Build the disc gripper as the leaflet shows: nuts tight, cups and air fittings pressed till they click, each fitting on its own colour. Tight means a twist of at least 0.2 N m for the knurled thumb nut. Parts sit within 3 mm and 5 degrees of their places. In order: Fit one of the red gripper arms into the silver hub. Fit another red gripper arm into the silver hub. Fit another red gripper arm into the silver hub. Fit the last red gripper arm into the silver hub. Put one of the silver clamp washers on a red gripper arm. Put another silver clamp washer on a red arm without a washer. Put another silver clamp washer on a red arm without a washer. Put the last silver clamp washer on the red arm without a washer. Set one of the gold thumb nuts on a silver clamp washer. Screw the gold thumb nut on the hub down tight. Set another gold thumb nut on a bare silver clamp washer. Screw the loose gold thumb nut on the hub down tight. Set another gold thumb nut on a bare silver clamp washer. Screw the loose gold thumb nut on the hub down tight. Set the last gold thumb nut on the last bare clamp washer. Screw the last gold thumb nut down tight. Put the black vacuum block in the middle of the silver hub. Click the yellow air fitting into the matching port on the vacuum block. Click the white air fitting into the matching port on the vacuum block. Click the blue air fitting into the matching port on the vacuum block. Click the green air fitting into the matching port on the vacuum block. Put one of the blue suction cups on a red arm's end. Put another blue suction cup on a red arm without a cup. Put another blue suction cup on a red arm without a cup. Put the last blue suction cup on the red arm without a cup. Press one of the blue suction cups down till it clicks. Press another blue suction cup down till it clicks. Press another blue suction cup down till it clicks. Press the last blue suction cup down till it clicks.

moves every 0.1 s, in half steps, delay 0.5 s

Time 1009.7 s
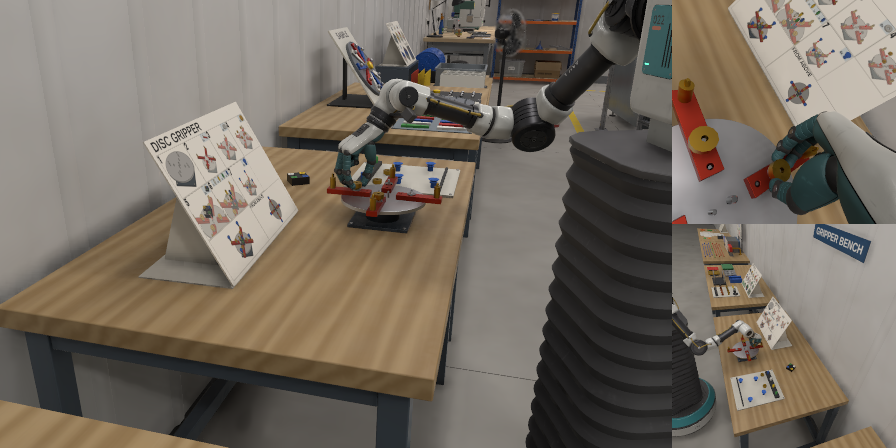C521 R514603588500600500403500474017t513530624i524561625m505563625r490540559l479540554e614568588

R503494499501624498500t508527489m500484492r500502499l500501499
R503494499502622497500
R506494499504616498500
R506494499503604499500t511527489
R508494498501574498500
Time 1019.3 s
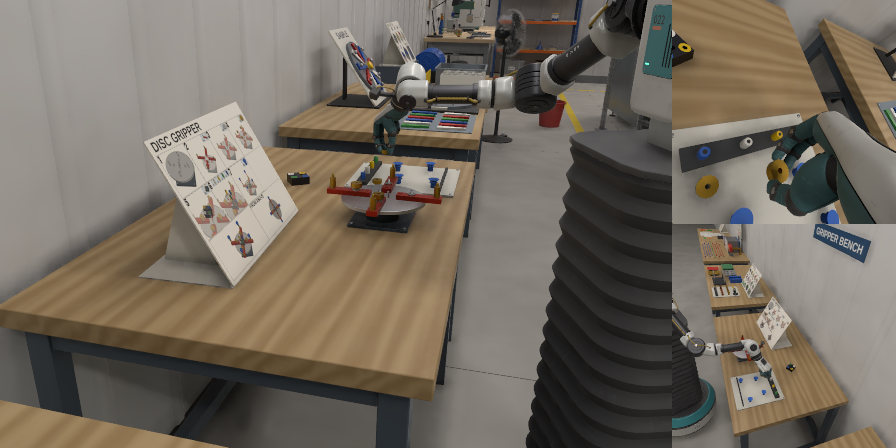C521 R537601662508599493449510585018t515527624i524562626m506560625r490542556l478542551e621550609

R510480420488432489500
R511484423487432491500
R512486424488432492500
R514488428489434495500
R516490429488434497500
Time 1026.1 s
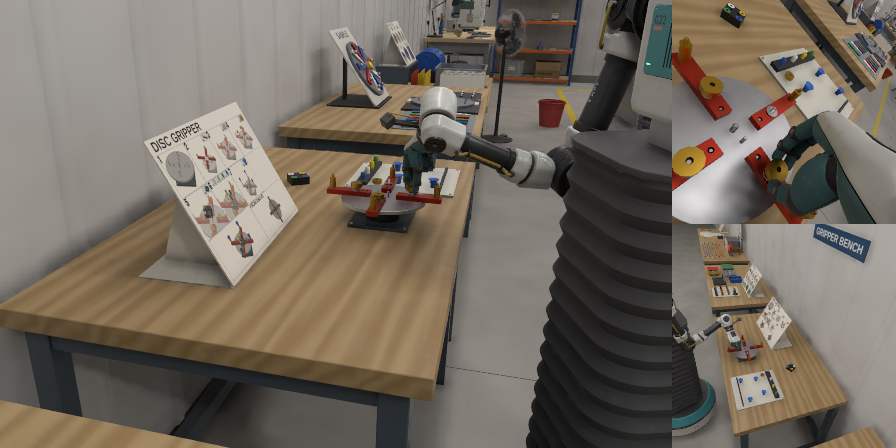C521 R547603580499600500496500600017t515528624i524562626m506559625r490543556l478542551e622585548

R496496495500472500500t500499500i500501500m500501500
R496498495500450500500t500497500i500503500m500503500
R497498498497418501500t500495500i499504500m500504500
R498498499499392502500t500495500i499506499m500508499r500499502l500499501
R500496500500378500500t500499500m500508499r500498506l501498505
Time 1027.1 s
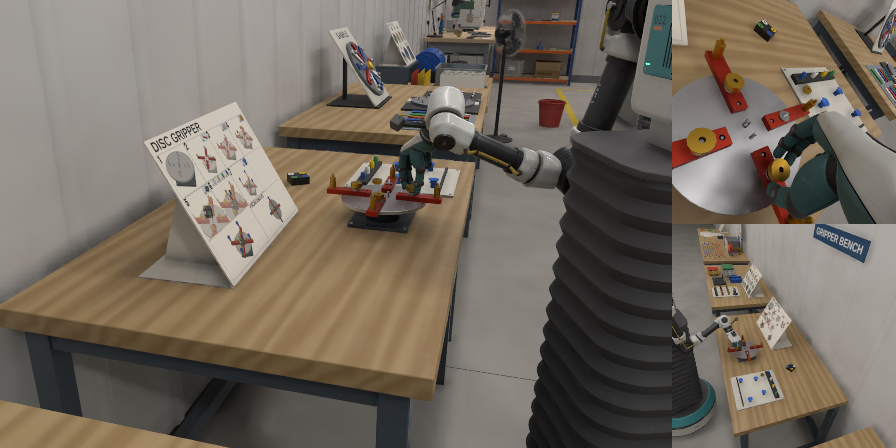C521 R546603579500600499457501590028t514524624i523568626m506566625r490543556l478541551e630586553

R501496496498402499500r500500502
R498496496498408499500r500501501l500500501
R498496499497416501500r500501501
R497498501497420501500
R497498501498420499500
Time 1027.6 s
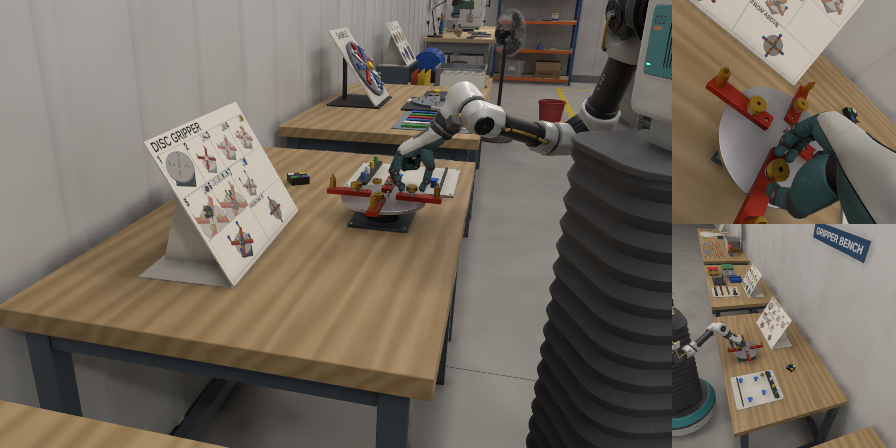C521 R546603579500600501401500516030t515524624i523570626m506570625r490539564l479538558e647573590

R497498501500418500500
R498496499500414500500
R499496497498408499500
R499496497498398499500
R499496497498394499500
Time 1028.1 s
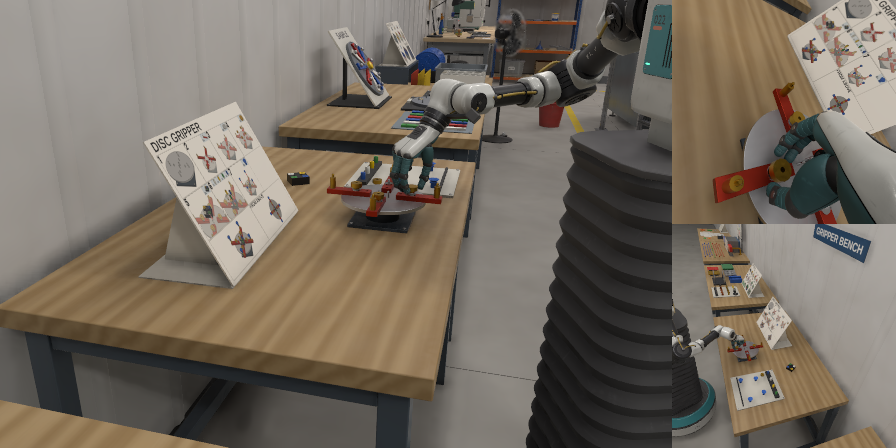C521 R546603579500600501418500443030t515524624i523570626m506570625r490540565l479538559e642546615

R499496497501398498500
R499496497501426498500
R501496498501462498500
hold
hold
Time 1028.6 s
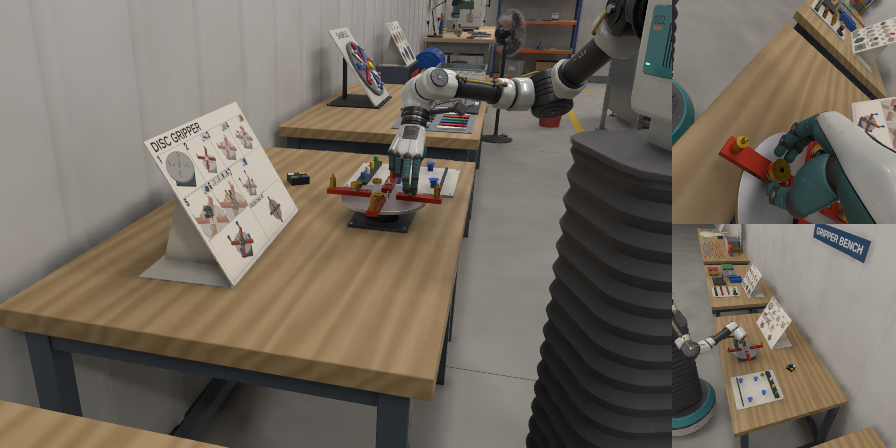C521 R546603579499600500479500402030t515524624i523570626m506570625r490540566l479538559e627555607

hold
hold
hold
R499498497
hold
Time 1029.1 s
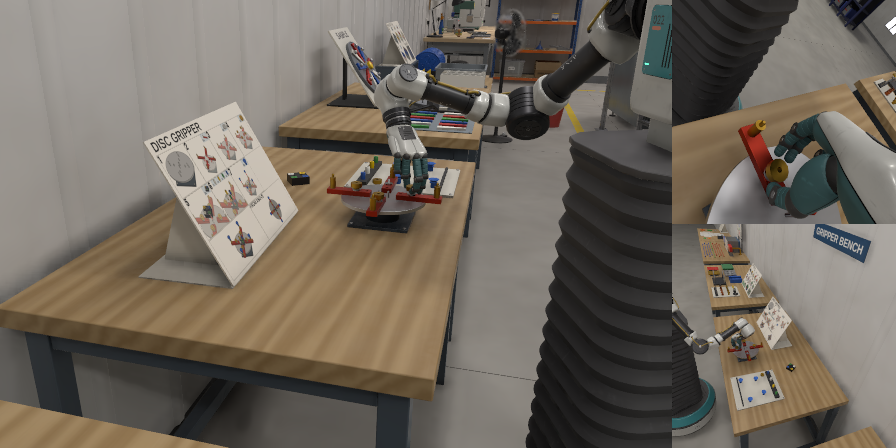C521 R546602579500600499531499405030t515524624i523570626m506570625r490540566l479538559e613563594

hold
hold
R503496499503502499500t500504501i500495500m500496501
hold
R503496499t500504500i500494500m500495500
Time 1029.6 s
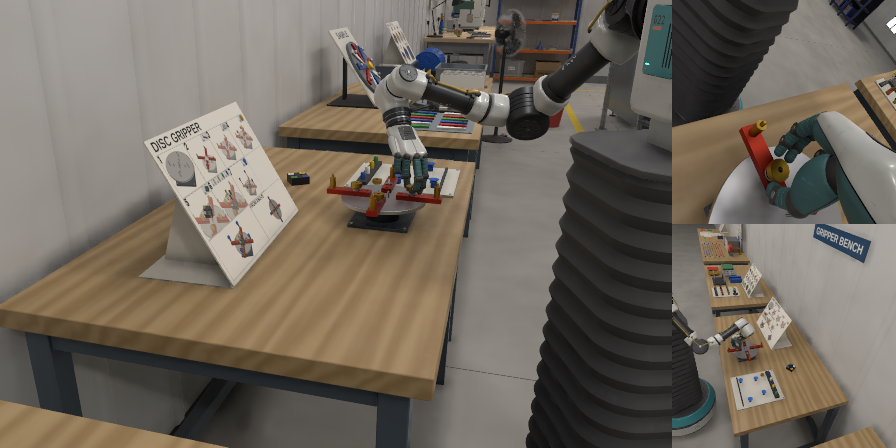C521 R546603579500600499531499405030t515524624i523570626m506570625r490540566l479538559e613563594

Rt500506500i500494500m500494500
R503496499500504500500i500499500m500494500
R501496498500510500500t501504499i500498499m500498499
R501498498500526500500t501509497i499495498m500497497r500500498l500501499
R501498498500548500500t502511496i499494498m500495497r500500497l501500497
R503498499502576501500l501501497
R503496499502594501500t502511497r500500497
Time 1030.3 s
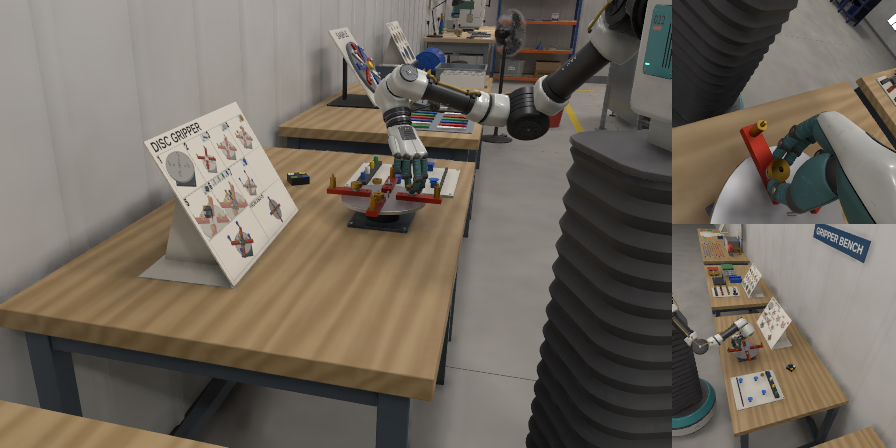C521 R546602579500600500530500405021t515528625i524564626m506565626r490540566l479538559e613563594

R503496499499600502500t502512497i499493498m499494498r500500497l500500498
R501496498499594502500t502513497i499492498l500500498
R501498498501588503500m500493497r500500497l500500498
R499498497502586501500m500493497l500501498
R501496496499584502500r499501497l500501498
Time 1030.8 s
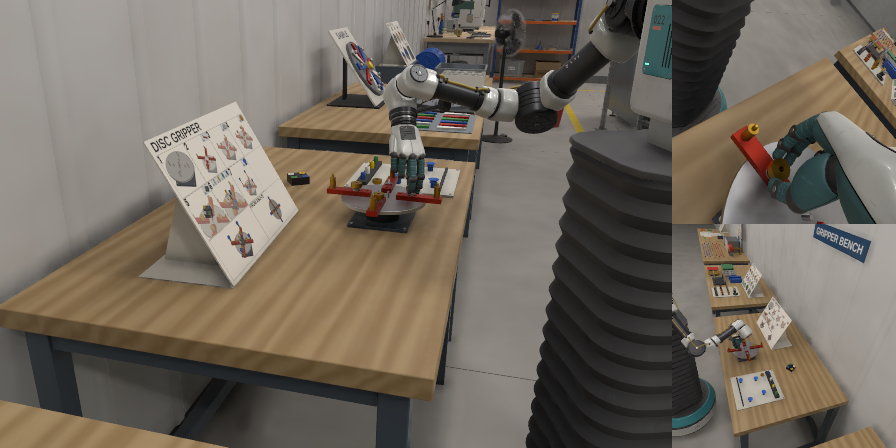C521 R546603579501600501499501400019t515530624i524564625m507564625r491540563l479539557e621559602

R501496496499584502500
R499496497501588503500
R499496497502594501500t503512496r500501499l500501499
R499496497502600501500
R499496497500602500500
